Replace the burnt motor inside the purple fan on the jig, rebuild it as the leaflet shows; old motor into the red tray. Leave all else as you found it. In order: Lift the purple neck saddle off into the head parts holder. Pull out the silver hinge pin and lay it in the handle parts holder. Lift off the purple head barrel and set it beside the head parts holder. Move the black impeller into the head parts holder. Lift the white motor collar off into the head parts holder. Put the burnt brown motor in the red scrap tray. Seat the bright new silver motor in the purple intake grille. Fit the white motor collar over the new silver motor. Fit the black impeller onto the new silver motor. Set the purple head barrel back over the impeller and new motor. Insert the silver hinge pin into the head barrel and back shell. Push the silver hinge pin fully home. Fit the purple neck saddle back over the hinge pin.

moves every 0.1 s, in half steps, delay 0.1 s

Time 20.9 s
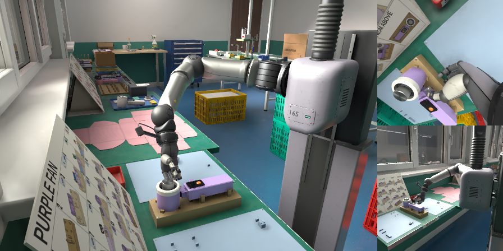C520 R493598401537529412489596527026t512513604i513566605m505537562r492534555e507533498

R509498488t501503500i500498500
R513498483t501509499i501492499m500500499r500500499
R513498481t500504500i500495500m500500501r500500501
R512498479i500496500m500500501
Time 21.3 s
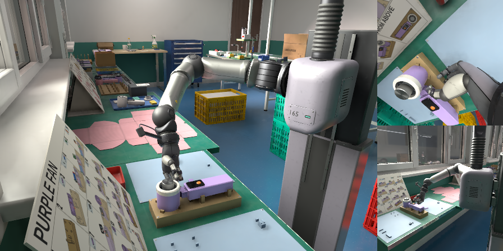C520 R495598399537529412489596527014t513520604i513558605m505537562r492534555e507533496

R512498479t499502501i499497501r500500501
R510500480t499503500i499497500
R509500482t500507498i500493498m500500499r500500499
R507500486t500502500i500498500m500499500r500500499
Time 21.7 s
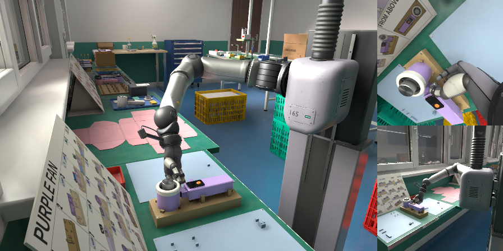C520 R497598396537529412489596527009t512524604i513554605m505537562r492534556e506532493

Rt501506499i501494499m500500499
R503498497t501511497i502489497m500500497r500500498
Rt500498500i500502500m500500501r500500501
Rt499495501m500500501r500500501
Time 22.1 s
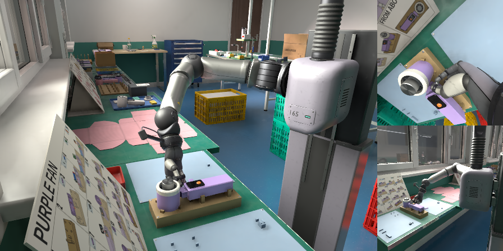C520 R497598395537529412489596527001t513529603i514549604m505536561r492534554e506532493

Rt499494502i498507502m500500502
Rt500502501i500499501
Rt500505500i500496500
Rt500507500i501493500
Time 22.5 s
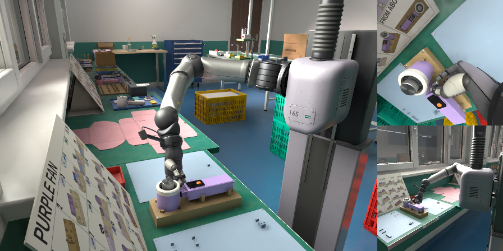C520 R497598395537529412489596527005t512526605i513552606m505536562r492534555e506532493

Rt500506500i500494500
Rt500505500i500494500
Rt501504498i501496498
Rt501508497i501492497m500500498r500500499
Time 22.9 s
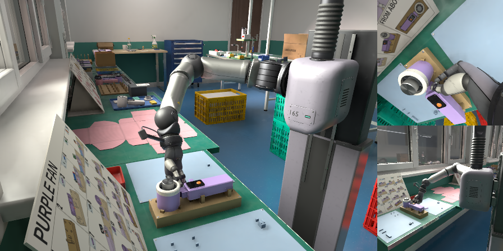C520 R497598395537529412489596527001t512529605i513548606m505536562r492534555e506532493

Rt501513495i502489495m500500497r500500497
hold
Ri502489496m500500497
Rr500500498
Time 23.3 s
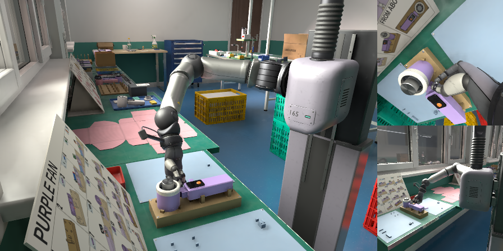C520 R497598395537529412489596527000t512530604i513548605m505537559r492534553e506532493

Rm500500497r500500498
Rr500500498
hold
Rt502512496m500500497r500500498
R500500504
R497500509
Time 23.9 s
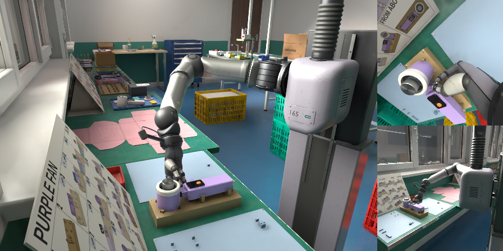C520 R497598395537529412489596527000t512530604i514548605m506537555r492534549e506532493

R495500513m500501498r500501498
R495498513
R498498510
hold
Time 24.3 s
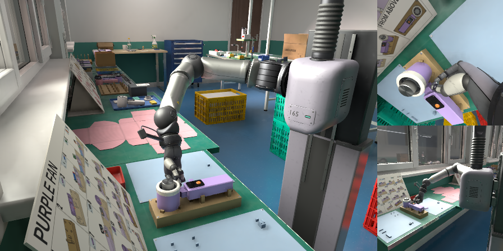C520 R496598397537529412489596527000t513530604i514548605m506538553r492535547e506533495

Rr500501499
hold
hold
Rt501507498i501493498
Rt500501500i500499500
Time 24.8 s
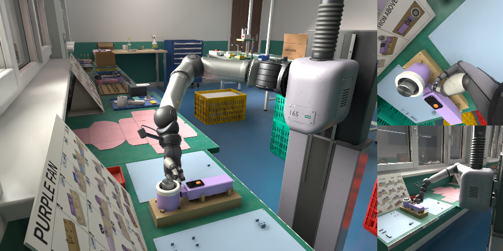C520 R496598397537529412489596527000t513530604i514548605m506538553r492536546e506533495

Rt500499500i500501500
Rt500497500i500502500
Rt500497500i500503500
Rt500495500i499505500m500500501r500499502
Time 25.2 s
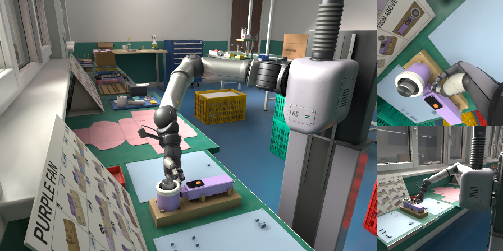C520 R496598397537529412489596527003t512528605i513550606m506538553r492536546e506533495

Rm500500502r500499504
Rt500498500m500499506r500500505
Rm500499503r500499505
Rm500499505r500499504
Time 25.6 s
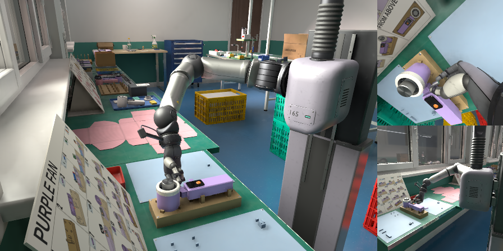C520 R496598397537529412489596527009t512524605i513555606m506537557r492535551e506533495

R500500500501498503500m500500505r500499504
R498500506502494507500
R497500509501490515500
R495498513500484523500
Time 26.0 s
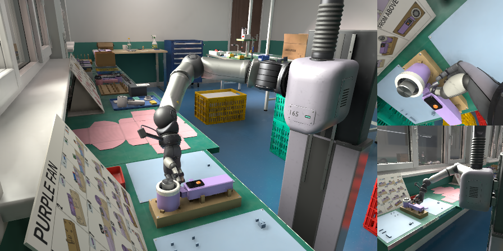C520 R496598398538530413486595527009t512524605i513555606m506537562r492534555e506532495

R496496511500480530500
R497496508503476533500
R499494502502474535500
R500494500502474535500
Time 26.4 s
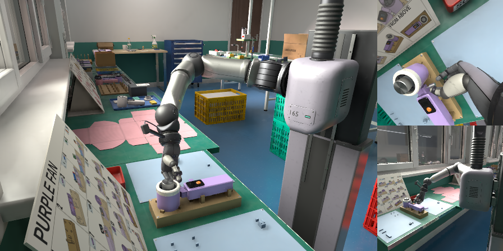C520 R495598400542538418467591524009t512524605i513555606m506537562r492534555e507530496

R501494498501474537500
R501494498501474537500
R501496498501474537500
R501494498501474537500
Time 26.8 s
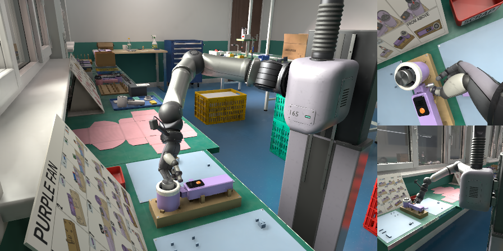C520 R495597400545548425444581518009t512524605i513555606m506537562r492534555e507528496

R503494499501474537500
R503494497501474537500
R503494497502474535500
R503496497502474535500
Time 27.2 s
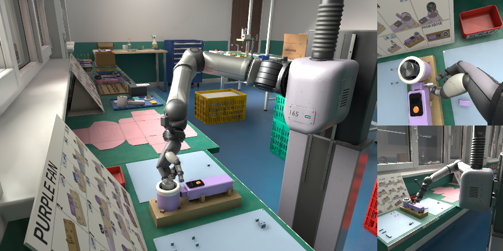C520 R495597400545558432426567508009t512524605i513555606m506537562r492534555e507526495

R503496497501474537500
R503496497501474537500
R503496497501476537500
R503496497501476537500
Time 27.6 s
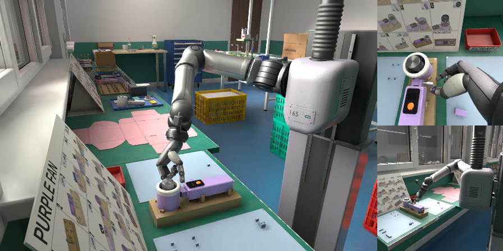C520 R495597400541568440413549496009t512524605i513555606m506537562r492534555e508524495

R503498497501474537500
R503496497501474537500
R504496495501474537500
R504496495502474535500
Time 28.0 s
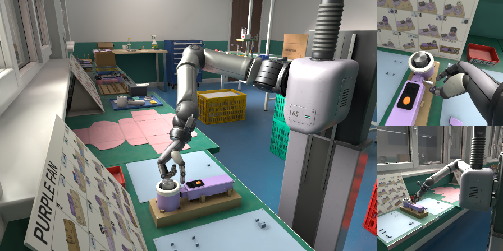C520 R495597400534577446406529483009t512524605i513555606m506537562r492534555e508524495

R507498492502474535500
R509498486502476535500
R511500483501478532500
R510500485501482526500
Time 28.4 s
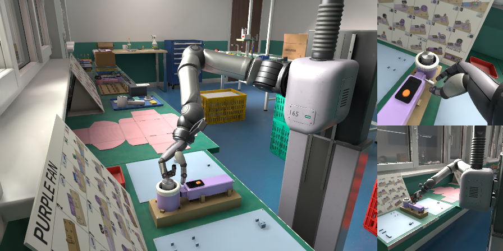C520 R495597398525584452406510468009t512524605i513555606m506537562r492534555e507525494

R509500488500486517500
R505498493500492511500
hold
hold
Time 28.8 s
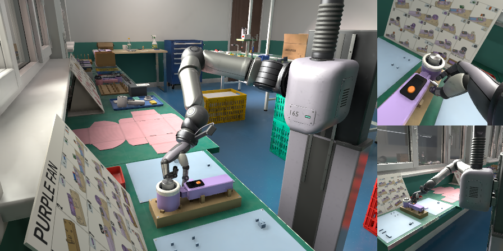C520 R496597397519587454408500461009t512524605i513555606m506537562r492534555e507525493

R503500499
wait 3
R502498501
R503498503
hold
hold
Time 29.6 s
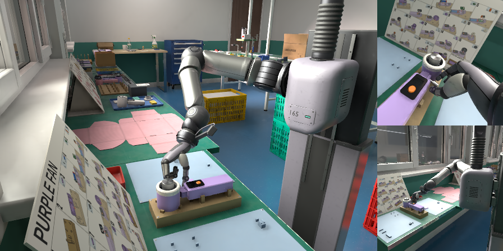C520 R496597397519587454408500461009t512524605i513555606m506537562r492534555e507525493

hold
hold
Rt501506500i501493500
hold
Rt500506500i501492500
